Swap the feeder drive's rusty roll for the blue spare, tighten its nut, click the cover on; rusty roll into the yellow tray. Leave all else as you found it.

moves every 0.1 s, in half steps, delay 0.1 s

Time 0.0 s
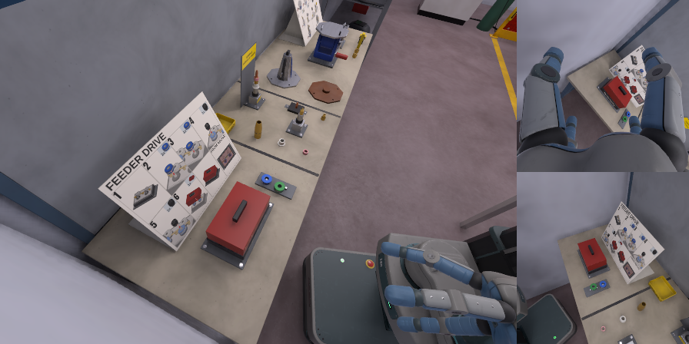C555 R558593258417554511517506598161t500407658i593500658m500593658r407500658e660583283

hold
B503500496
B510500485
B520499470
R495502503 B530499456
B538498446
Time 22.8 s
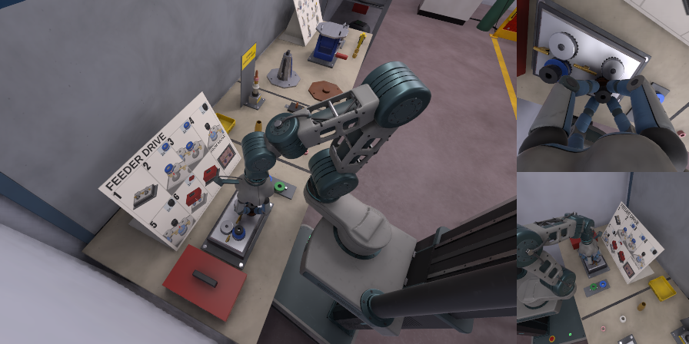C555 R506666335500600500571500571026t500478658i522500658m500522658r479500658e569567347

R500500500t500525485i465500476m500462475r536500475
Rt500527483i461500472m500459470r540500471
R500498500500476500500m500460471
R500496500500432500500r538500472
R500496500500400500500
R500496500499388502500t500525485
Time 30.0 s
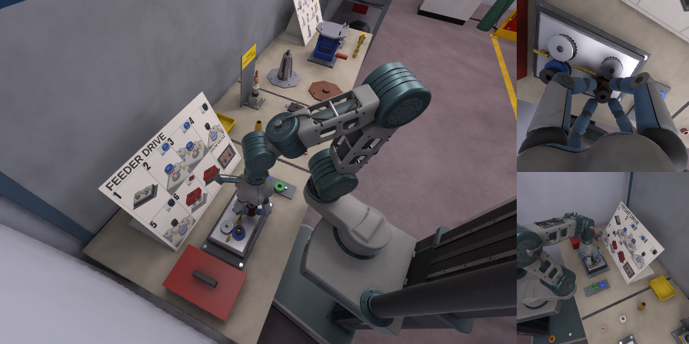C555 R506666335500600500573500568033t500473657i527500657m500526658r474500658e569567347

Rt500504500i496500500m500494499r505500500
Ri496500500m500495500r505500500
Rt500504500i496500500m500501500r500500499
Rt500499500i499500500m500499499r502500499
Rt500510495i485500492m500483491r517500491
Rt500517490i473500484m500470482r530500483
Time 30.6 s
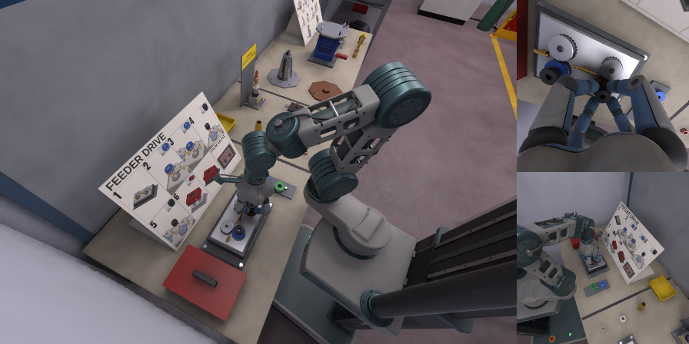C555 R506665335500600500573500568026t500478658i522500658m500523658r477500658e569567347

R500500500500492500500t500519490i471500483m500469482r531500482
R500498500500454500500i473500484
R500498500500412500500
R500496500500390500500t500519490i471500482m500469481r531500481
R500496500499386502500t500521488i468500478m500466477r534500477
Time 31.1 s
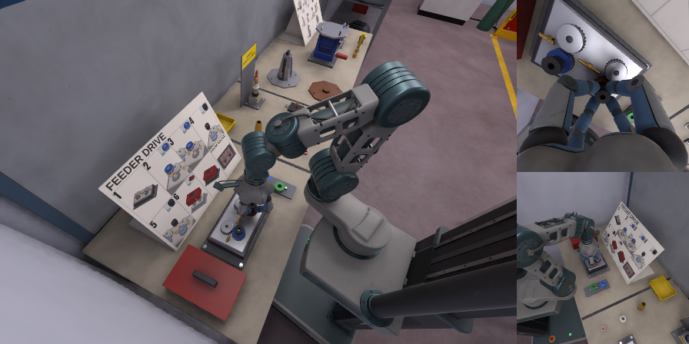C555 R506666335500600500539500592022t500479656i520500656m500520657r480500657e569567348

R500496500499386502500t500524486i464500475m500462474r538500474
R501496498500386500500t500525485i463500473m500461472r539500472
R501496498500386500500
R501496498500386500500
R501496498500386500500
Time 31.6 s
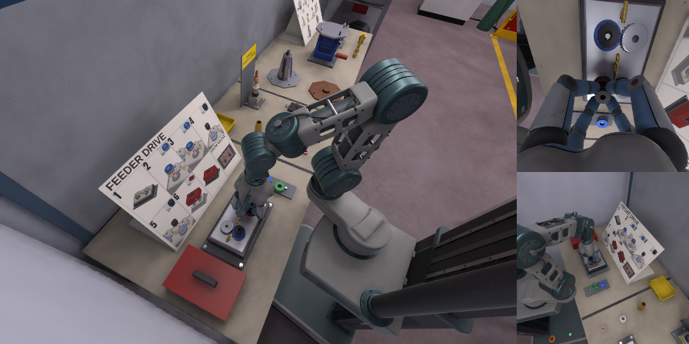C555 R506666335500600500450500587021t500480656i520500656m500520657r480500657e569567349

R500496500500384500500
R500496500498384499500
R500496500500386500500
R501496498500386500500
R501496498500386500500
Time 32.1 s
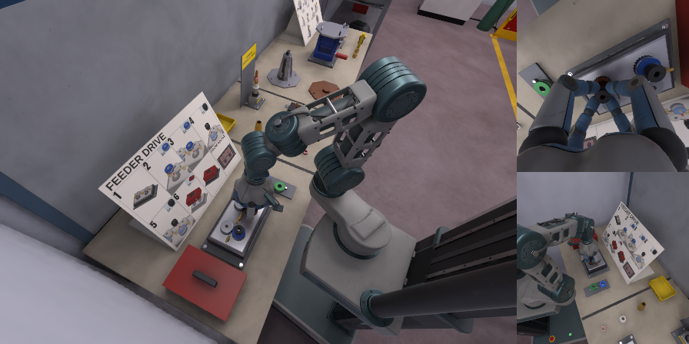C555 R506666335500600500400500501021t500480656i520500656m500519657r480500657e568567351

R500496500501386498500
R502496501501386498500
R502496501500386500500
R502496501500386500500
R502496501500386500500
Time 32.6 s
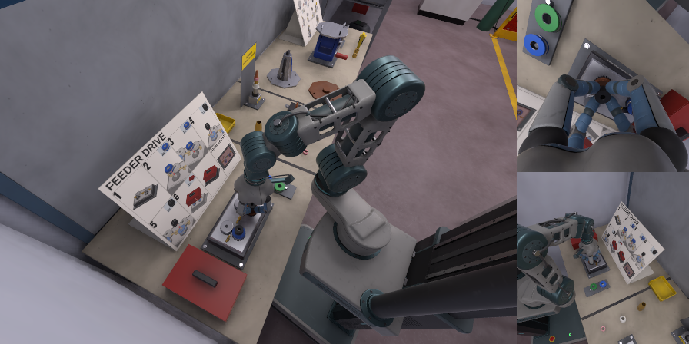C555 R506666335500600500448500415021t500480656i520500656m500520657r480500657e568567351

R500496500500386500500
R500496500500386500500
R500496500502386501500
R500496500502386501500
R500496500500386500500
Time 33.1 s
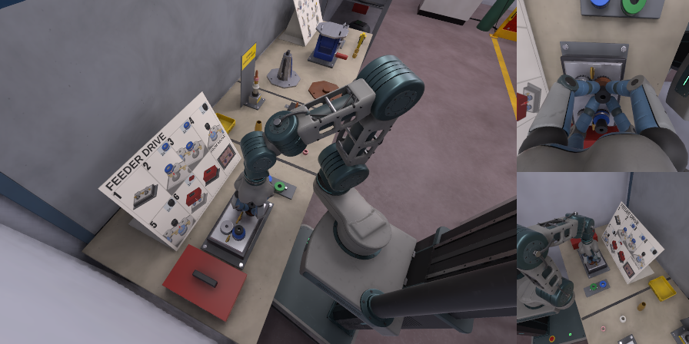C555 R506666335500600500547500412021t500480656i520500656m500520657r480500657e568567352

R500496500500384500500
R500496500500392500500
R500496500499432502500
R500496500499474502500
hold
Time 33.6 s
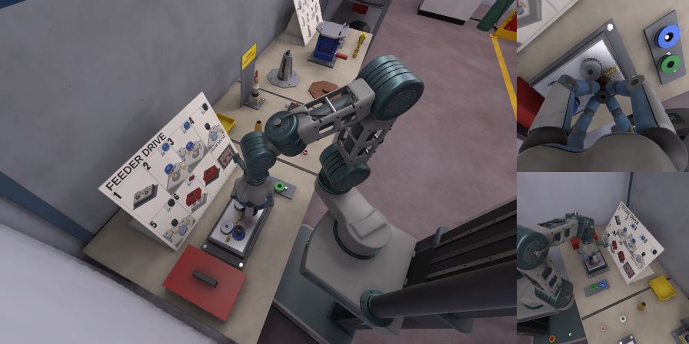C555 R506665335500600500598500482021t500480656i520500656m500520657r480500657e568567352

hold
Rt500518490i471500482m499469481r531500481
R500496500502502501500t500506497i489500495m500489495r511500495
R500496500502504501500t500499500i501500500m500501500r499500500
R500498500500512500500t500497500i503500500m500503500r497500500
R500498500500544500500t500495500i505500500m500505500r495500500
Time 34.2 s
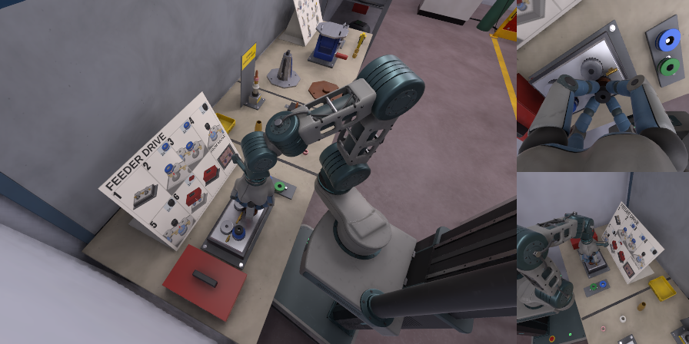C555 R506665335500600500599500483024t500478656i521500657m500521657r479500657e568567352

R500500500500578500500
R500502500500600500500t500499500
R500502500500606500500t500499501i502500500m500504500r497500500
R502500501500608500500t500498501i502500500r497500500
R502500501500608500500i502500500
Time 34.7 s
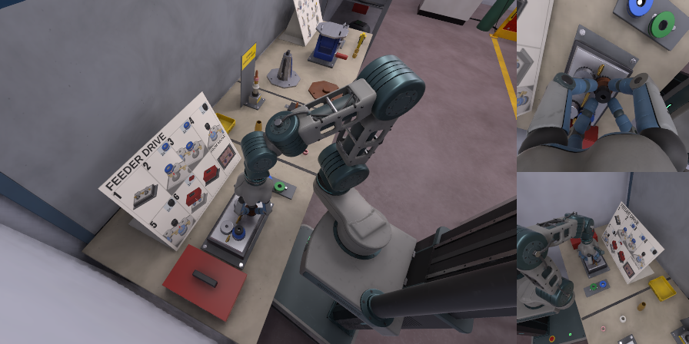C555 R506665335500600500559500419034t500474657i526500657m500527657r474500657e568567352

R500500500500608500500r498500500
R500500500498606499500t500498500i502500500m500501500
R500500500498606499500e497500503
R500500500500608500500
R500500500500608500500
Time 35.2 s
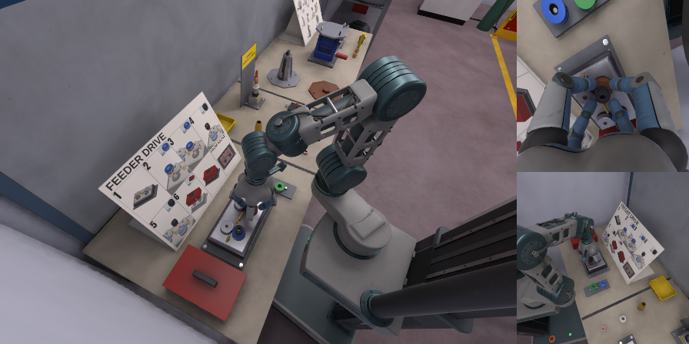C555 R506665335500600500476500403039t500471657i529500657m500529657r471500657e568567352

R498500499500608500500
R500500500498608499500
R502500501498608499500
R500500500500608500500
R500500500500608500500
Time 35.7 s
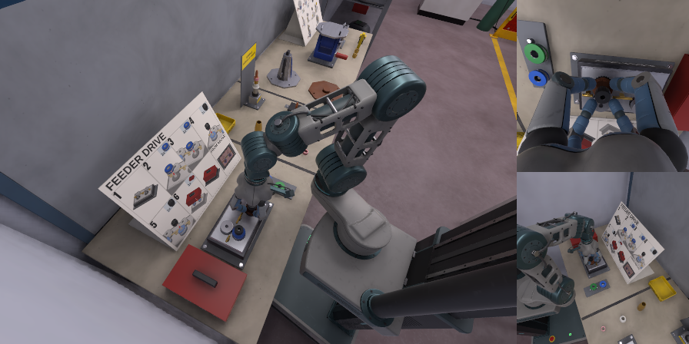C555 R506665335500600500403500476039t500471657i529500657m500529657r471500657e568567351

R500500500500606500500
R500498500500606500500
R500498500500608500500
R500500500500608500500e499500502
R502500501500608500500
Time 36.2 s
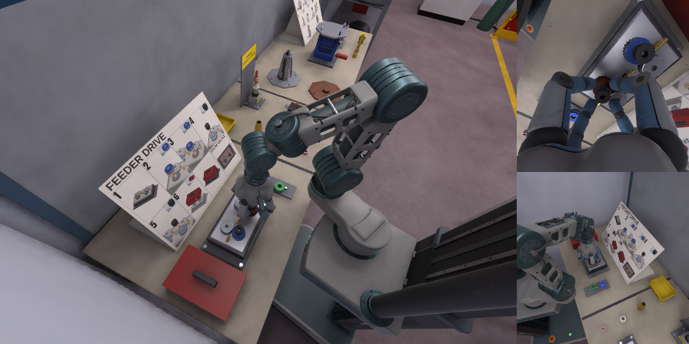C555 R506665335500600500426500567039t500471657i529500657m500529657r471500657e568567350

R502500501500608500500
R498500499499608502500
R500500500500608500500
R500500500500606500500
R500500500500606500500
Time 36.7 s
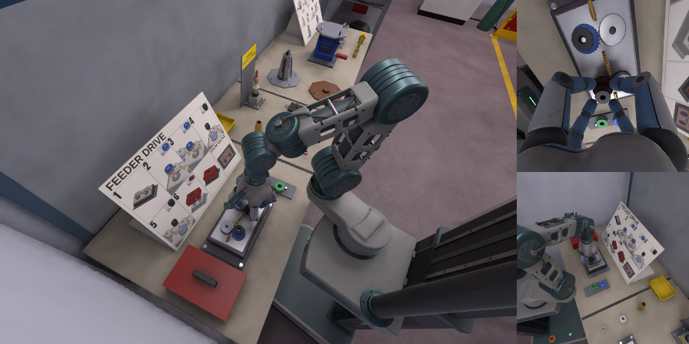C555 R506665335500600500514500599039t500471657i529500657m500529657r471500657e569567348

R500500500500608500500
R500500500500602500500
R500500500500564500500
R500500500500524500500
hold
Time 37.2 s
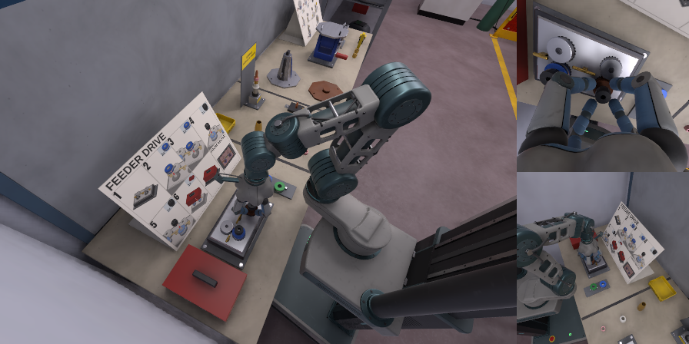C555 R506665335500600500578500563039t500471657i529500657m500529657r471500657e569567346

hold
Rt500504500i496500500m500495500r505500500
hold
hold
Rt500504500i496500500m500495500r505500500
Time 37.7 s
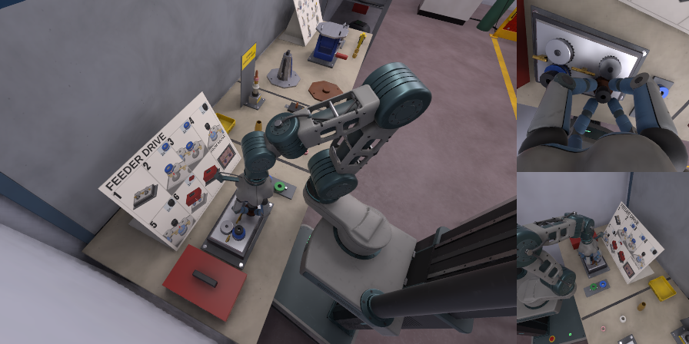C555 R506665335500600500579500561032t500474657i526500657m500525657r475500657e569567346

Rt500504500m500495500r505500500
Ri496500500m500495500r505500500
Rt500504501i496500501m500500499r502500500
Rt500499501i499500501m500501500r499500500
Rt500509495i486500493m500483492r516500492
Rt500518489i472500483m500468482r531500482
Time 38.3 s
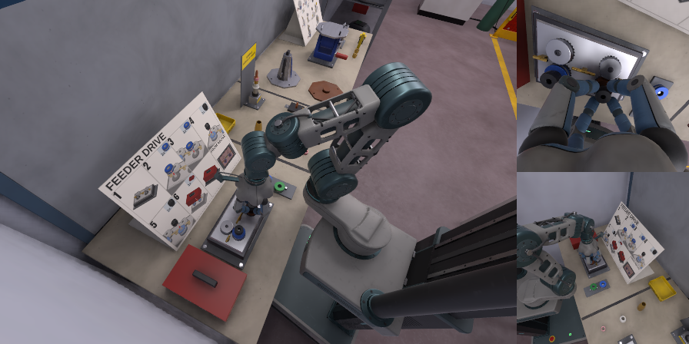C555 R506665335500600500579500562027t500478658i523500658m500523658r478500658e569567346

R500500500500492500500t500519489i472500482m500468481r531500481
R500498500499456502500m500470482r529500482
R500496500499414502500t500517491
R500496500500392500500t500518490i471500482m500469481r531500481
R500496500500388500500t500521488i468500479m500466478r534500478
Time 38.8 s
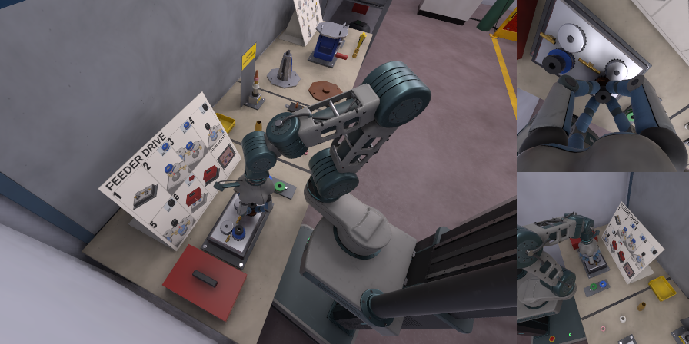C555 R506665335500600500548500588022t500480656i521500657m500520657r480500657e569567347

R500494500500388500500t500523486i464500475m500462474r537500474
R500494500499388502500t500524485i463500473m500461472r539500472
R500494500500388500500
R500494500500388500500
R498494499498388499500
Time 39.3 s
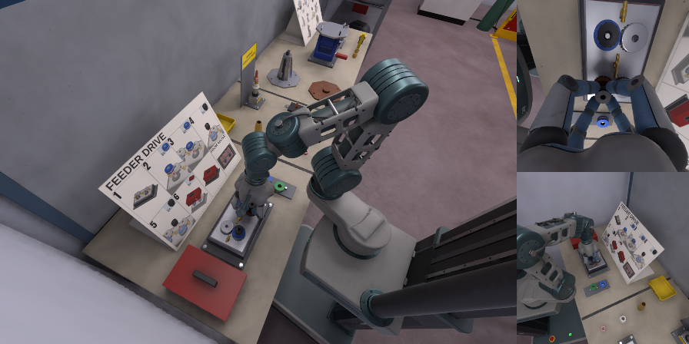C555 R506665335500600501442500582021t500480656i521500656m500520657r481500657e569567350

R500494500498388499500
R501494498500388500500
R501494498500388500500
R501494498498386499500
R501494498498386499500
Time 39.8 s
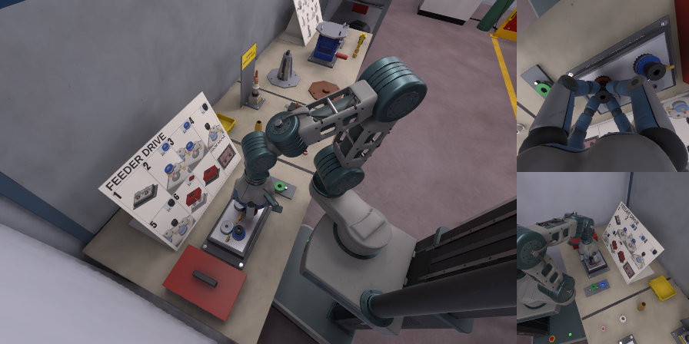C555 R506665335500600500400500504021t500480656i521500656m500520657r481500657e568567351

R501494498500388500500
R501494498500388500500
R501494498500388500500
R501494498500388500500
R501494498502388501500
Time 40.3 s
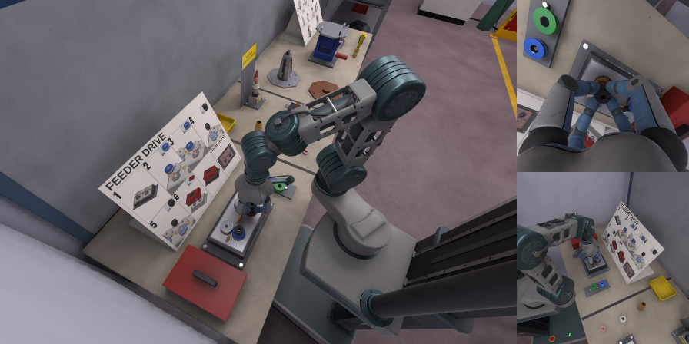C555 R506665335500600500444499417021t500480656i521500656m500520657r481500657e568567351

R503494499503388499500
R503494499501388498500
R502494501500388500500
R502494501500388500500
R502494501502388501500
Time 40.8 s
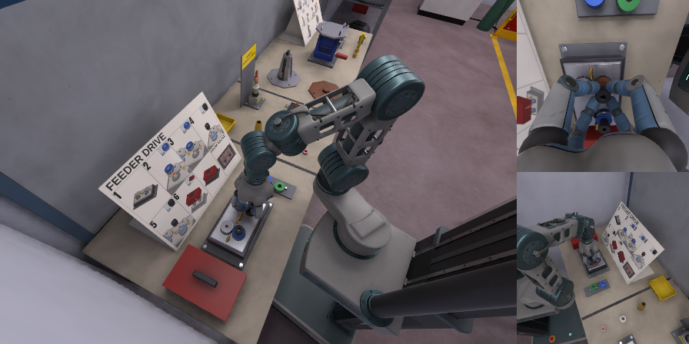C555 R506665335500600500550500413021t500480656i521500656m500520657r481500657e568567352

R502494501502388501500
R502494501500396500500
R500500500500432500500
hold
hold
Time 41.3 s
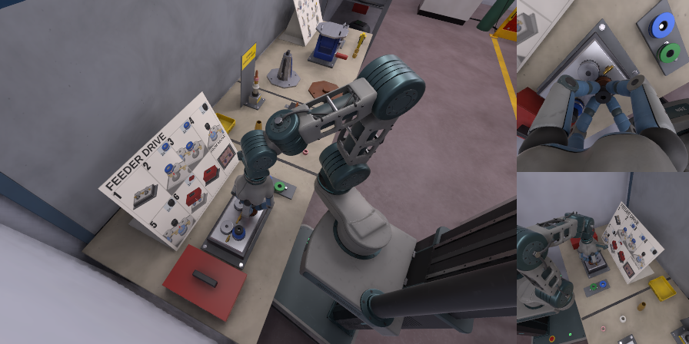C555 R506665335500600500594500466021t500480656i521500656m500520657r481500657e568567352

Rt500521488i465501476m499464475r536501475
Rt500516492i473501483m499471482r529501482
R500492500500504500500i473501483
R501478498500510500500i473501483m499471483
R505470491500518500500m499471483
R511468480500524500500
